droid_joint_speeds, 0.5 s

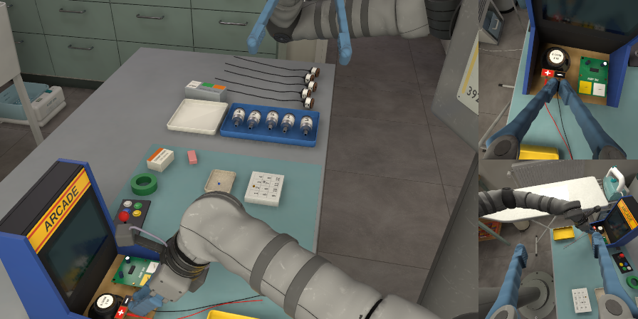R joints 65 42 -24 134 -122 107 -18, 415 -84 1221, 35 70 -62, 91 -42 3, 124. L joints 65 22 -75 79 -151 73 14, 701 43 854, 49 -23 -84, -42 -91 0, 3. Camera 636 510 1478, -17 -79 -59, -98 21 0

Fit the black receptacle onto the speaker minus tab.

[0.00, 0.00, 0.00, 0.00, 0.00, 0.00, 0.00, 0.00, 0.01, 0.04, 0.01, 0.08, -0.03, 0.00, 0.03, 0.86]
